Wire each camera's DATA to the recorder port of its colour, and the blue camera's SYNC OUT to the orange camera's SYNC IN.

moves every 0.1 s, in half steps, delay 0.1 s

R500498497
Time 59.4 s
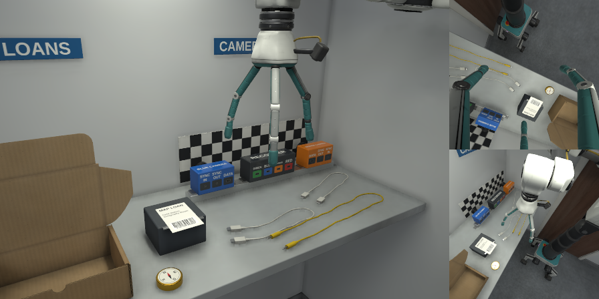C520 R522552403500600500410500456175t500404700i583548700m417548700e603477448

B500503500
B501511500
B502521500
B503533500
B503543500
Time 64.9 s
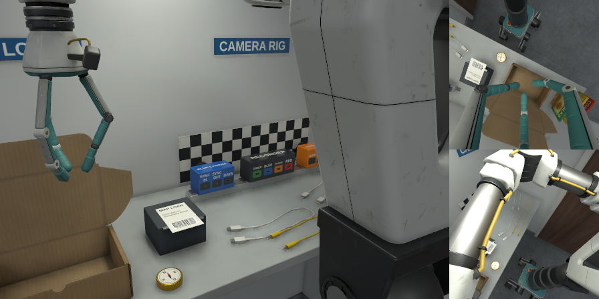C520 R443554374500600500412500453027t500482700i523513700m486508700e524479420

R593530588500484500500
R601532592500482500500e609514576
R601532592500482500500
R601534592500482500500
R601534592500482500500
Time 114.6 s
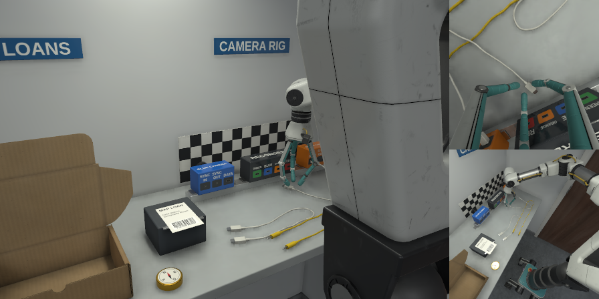C520 R557618497499600501411498545026t500483700i523513699m487508699e619507437

R498512497
hold
hold
hold
hold
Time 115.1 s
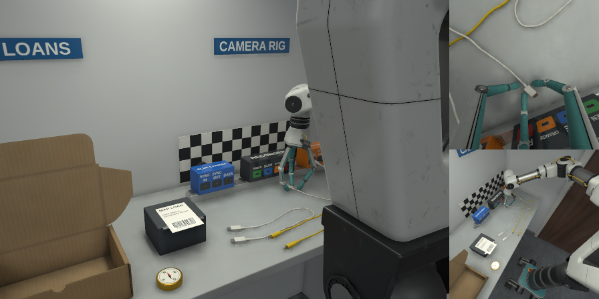C520 R557620497499600502410498544026t500483700i523513699m487508699e618508437

Rt500509500i492496500m507496500
hold
Ri494496500m506496500
Ri495497500m505497500
Ri493496499m508496499
Ri491495498m510496498
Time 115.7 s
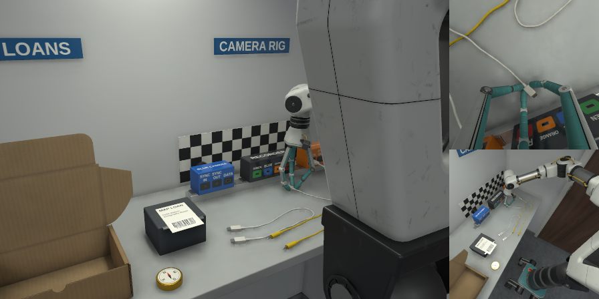C520 R557620497498600502410498544012t500491700i518509701m492503701e618508437

Rt500501499i489495497m512497497
Ri487496495m514498495
Rt500503498i485496494m515499494
hold
hold
hold
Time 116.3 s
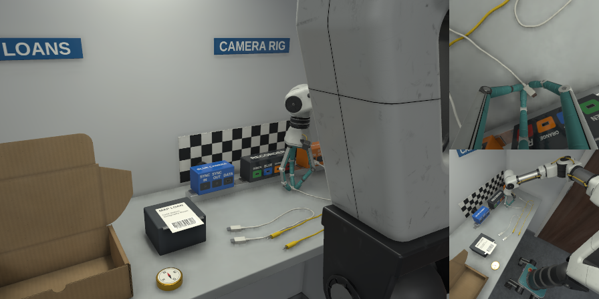C520 R557620497499600502410498544011t500491699i517509699m493502700e618508437

R499484498500504500500
R497470500500510500500
R494458502500520500500
R491454504500530500500
R486454511500538500500
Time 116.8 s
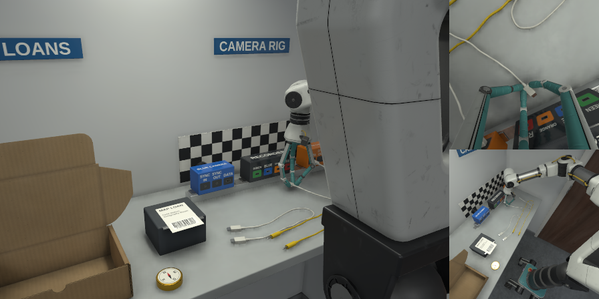C520 R556616498499600502414498551011t500491699i517509699m493502700e619507437

R481456514500540500500
R479464515500534500500
R480472513500524500500
R486482508
R492488503
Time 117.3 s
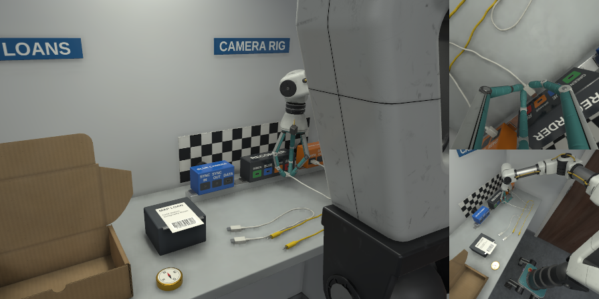C520 R553609501499600502427498568011t500491699i517509699m493502700e616505439

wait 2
R499496498
hold
R497496500
R497494502
R494494505
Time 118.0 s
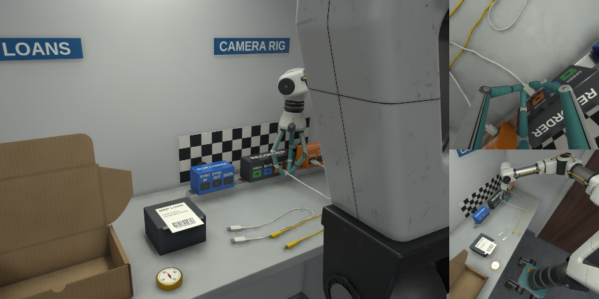C520 R552609502499600502427498569011t500491699i517509699m493502700e615505439

R493494508
R492496506
R494496505
R495496504504502502500
R497498502511502504500t500501501i498500500m502502499
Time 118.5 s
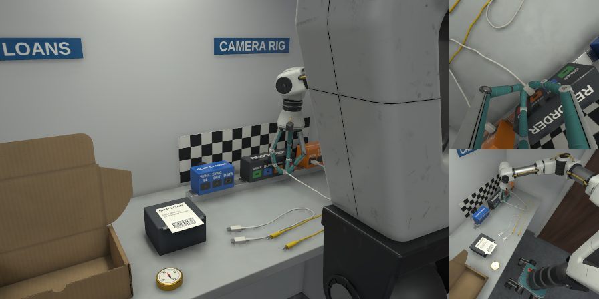C520 R551608503499600502427498569011t500491699i517509699m493502700e614505439

R498498501517500510500i496500500m503503499e536494491
R500498497522500513500t500502501i494500500m504505498
R500498497526500515500t500504500i490500499m505506498
R499500496528500517500i488500498m507506498
R499500496524498515500t500505498i485500497m509505498
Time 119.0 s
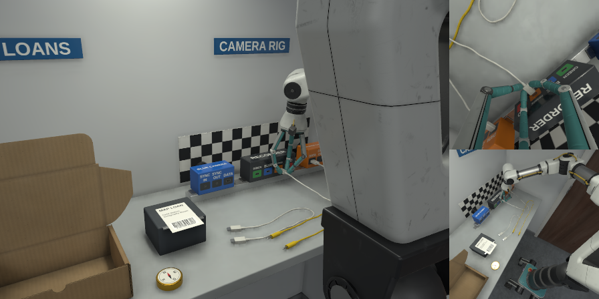C520 R552609504493599514428485568012t500491701i518509701m492504699e623505436

R498498497516498511500
hold
hold
hold
hold
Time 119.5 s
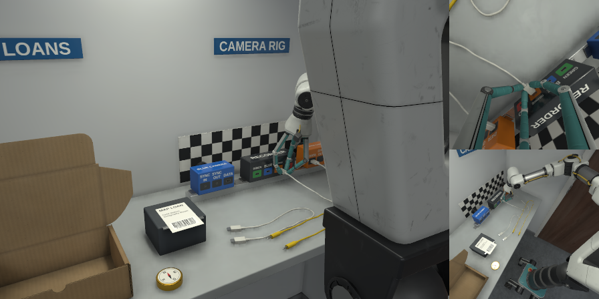C520 R552609504487597522429476566012t500492700i517510701m492505700e628505434

Rt500521491i496499497m504496500
Rt500522491i495498496m506494500
R494494502t500521491i494498495m508493499
Ri490494495m509493497
Ri487491496m509496496
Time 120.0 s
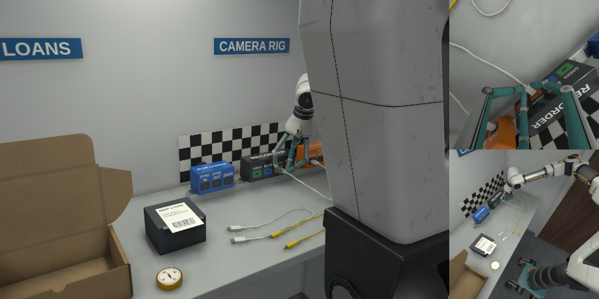C520 R552609504487597522429476566008t500497697i518512699m494501701e628505434

Ri486489498m509498495
hold
hold
hold
R488494504
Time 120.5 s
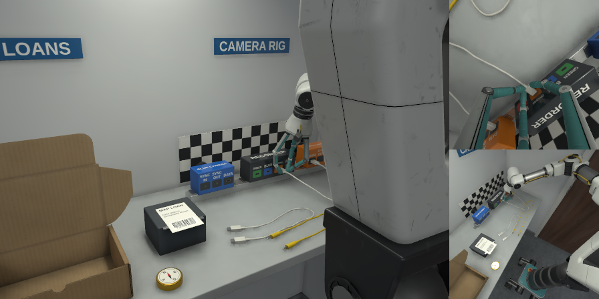C520 R552609504487597522429476566007t500497697i518511700m494501700e628505434

R486494508
R484494509
R481494512
R480494513
R481494514
R479494515
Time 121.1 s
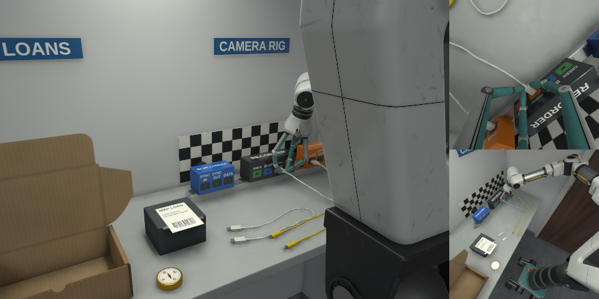C520 R551609505488597522429476566007t500495698i518509700m494500699e626506435

R480494517
Ri497500499m501507501
R484494515504500502500i495501498m501511501
R488494507i492502497m502516501
R493496500i489502497m504515500
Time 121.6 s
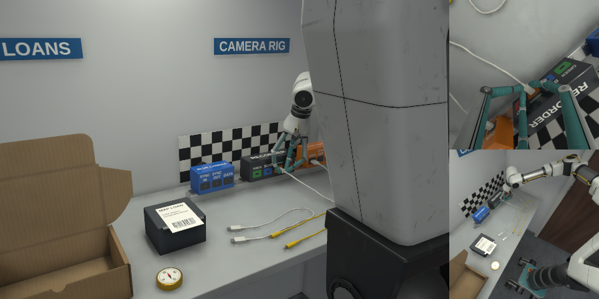C520 R551609505488597522429477566011t500493698i518509700m492503700e625506435

R496496495i487501496m507512499
R498494494i485498497m509508499
R497494492
R497494492
R498494494
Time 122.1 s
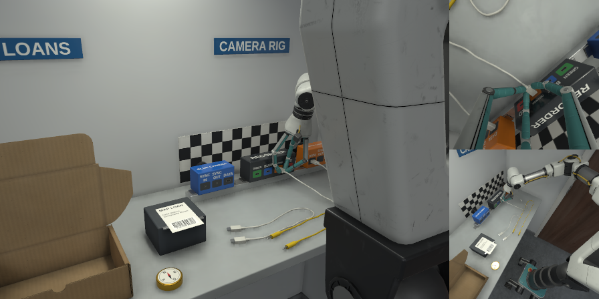C520 R552609504488597523429475566011t500500697i517515700m492511701e628506434

hold
Ri498488499m504487497
Ri497481497m506479494
Ri494477495m509475491
Ri489479493m506486495
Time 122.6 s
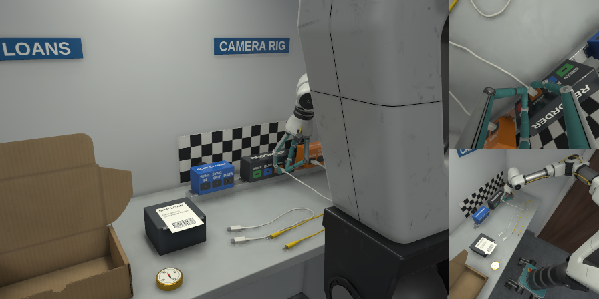C520 R552609503487597523429475566006t500502696i518503699m492500699e629506434

Rt500483504i506498500m497507500
Rt500481505i513513503m494516503
Rt500480505i512523504
Rt500484502i506517502m498508501
R499498496t500495500i498505500
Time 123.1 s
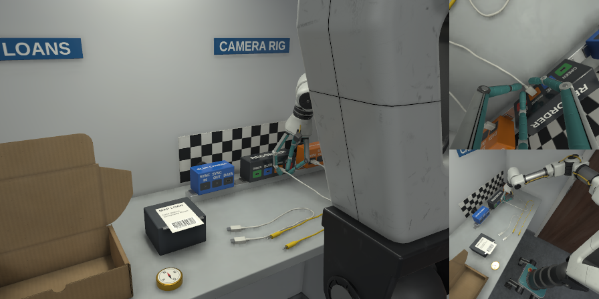C520 R551609504487596523429475566027t500483700i527513701m488505699e629506434

Rt500500499i496498499
Rt500504499
hold
hold
Rt500501500
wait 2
R501480492
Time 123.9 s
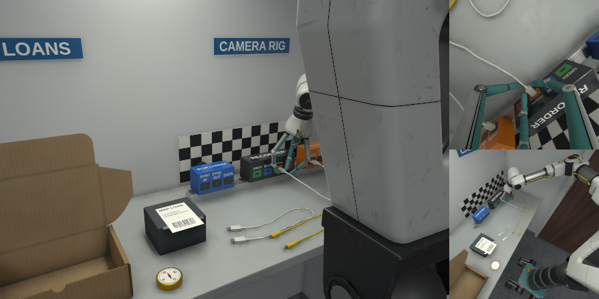C520 R551609503487596523429475566027t500482699i524514700m487507699e629506434

R498466481
R485458456500496500500
R470462433499492498500
R459476421496480498500e504488499
R454488422494466495500
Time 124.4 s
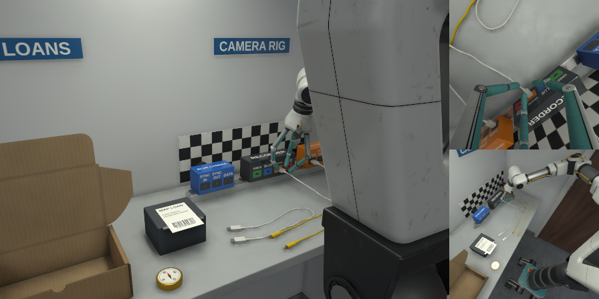C520 R548603495486597522427475563027t500482699i524514700m487507699e632504432

R452498426492456493500
R452502429492452493500
R455502429492452493500
R456502431492452493500
R453502430492450493500
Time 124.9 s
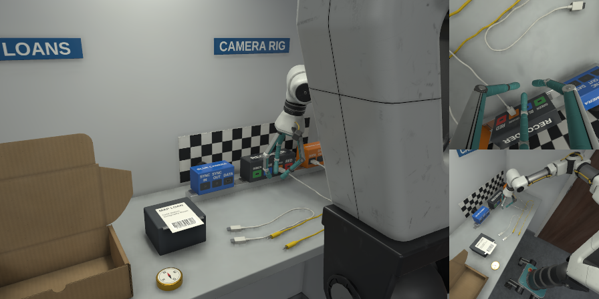C520 R539604481485598513410481539027t500482699i524514700m487507699e628503434

R453504430494450492500
R453504430496450491500e462498516
R453504430496452491500e462494516
R453502430496452491500
R453502430496452491500
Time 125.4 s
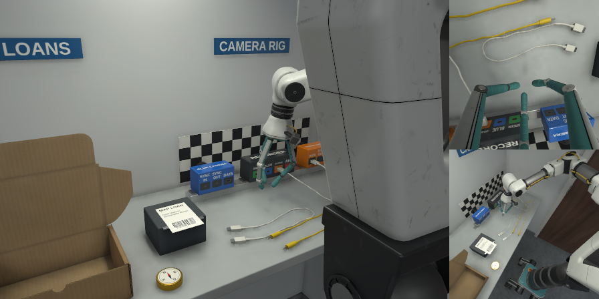C520 R530605467488599505401488507027t500482699i524514700m487507699e621502437

R453502430497452490500
R453502430497450490500
R454504427499450488500
R454504427500452490500
R450504423500456490500
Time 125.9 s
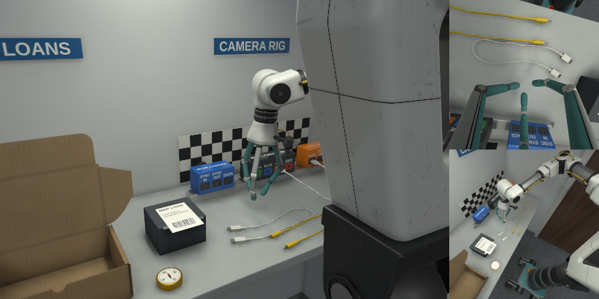C520 R521606454495600500404495473027t500482699i524514700m487507699e610503441

R448506419501460492500e437502512
R450514423501472494500
R456522433
R470530453
R483532470
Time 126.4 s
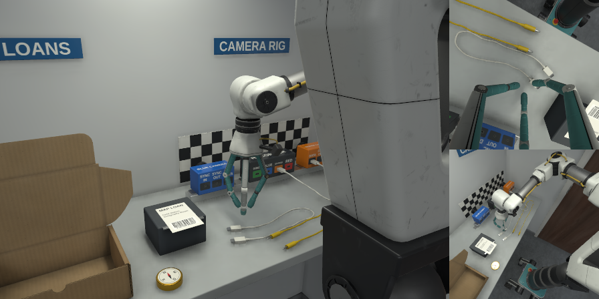C520 R512609440498600500410499456027t500482699i524514700m487507699e599505442

R492524486
hold
hold
hold
hold
R500498497
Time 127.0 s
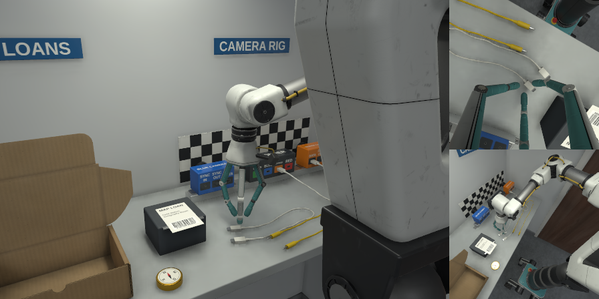C520 R511613439498600500410498456027t500482699i524514700m487507699e598507442

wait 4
R500510497
R502520499
R502530499
R502532499
R500530497
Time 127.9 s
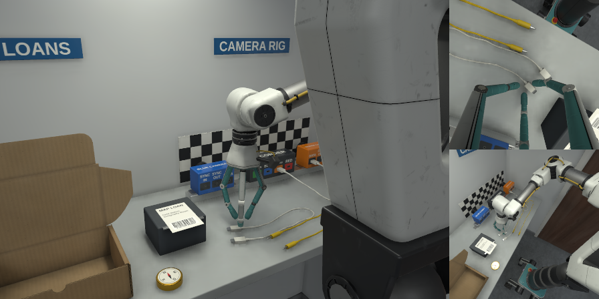C520 R511616439498600500410498456027t500482699i524514700m487507699e598509442

R499526496
hold
hold
R499500498
hold
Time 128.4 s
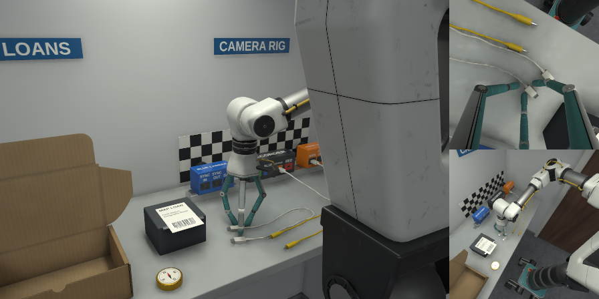C520 R511620439498600500410498456027t500482699i524514700m487507699e597512441

hold
Rt500509500i492495499m507496500
hold
hold
Ri495498500m505498500
Ri492497500m507498499
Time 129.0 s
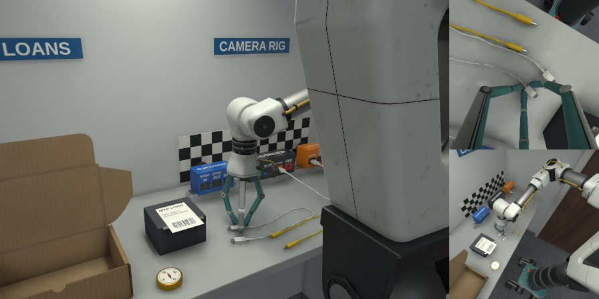C520 R511620439498600500410498456013t500491699i518510700m492504700e597512441

Ri490496499m509497498
Ri487496498m511497497
Ri486496496m512498496
Ri485496494m514500495
hold
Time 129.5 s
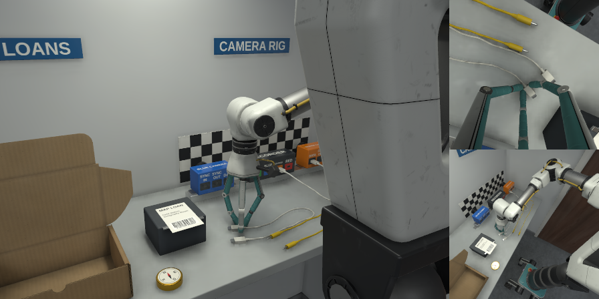C520 R511620439498600500410498456010t500491699i516509701m493501700e597512441

hold
hold
R499482498
R502464503
R514450519500510500500
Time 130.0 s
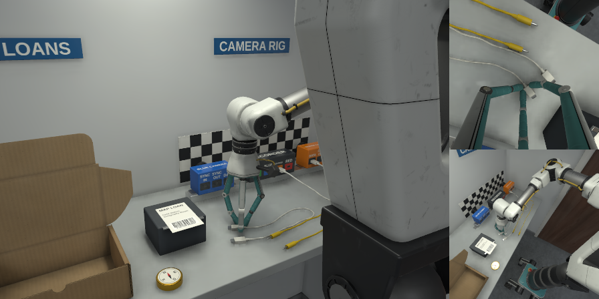C520 R511618439498600500410498456010t500491699i516510700m493501700e598511441

R527448537500522500500e537466503
R538460551499534498500
R542472561500542500500
R544482562499548498500
R545486564500550500500
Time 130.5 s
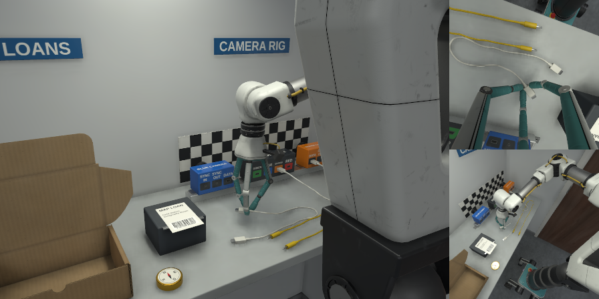C520 R518611448498600500403498476010t500491699i516510700m493501700e605506441

R546488565502550499500
R545490564502550499500
R546490565502550499500
R545490564500550500500e528492494
R545490564500550500500e528490494
